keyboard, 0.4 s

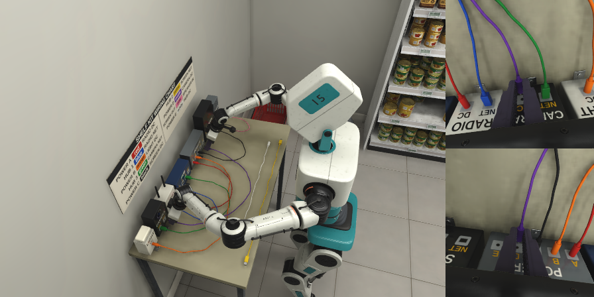R -170 1380 1342, -34 93 10, -30 -1 -95, 11. L -317 1380 885, -34 93 12, -31 1 -95, 11. Base. Camera 1431, -5 72 69, 100 6 0

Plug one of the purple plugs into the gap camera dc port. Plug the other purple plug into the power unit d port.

R> f1 x11 L> f1 x11
